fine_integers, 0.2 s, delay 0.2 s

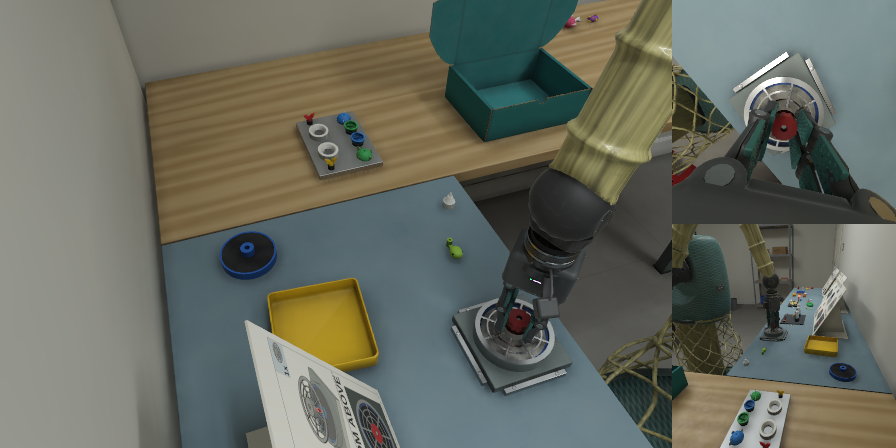R 559 10 74, 0 0 -100, 86 -51 0, 27. Camera 806 410 696, 2 -69 -73, -100 0 -3
55880,988,7413,27250,15538,-20,2695

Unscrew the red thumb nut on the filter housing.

55895,978,7396,19166,24809,7,1582
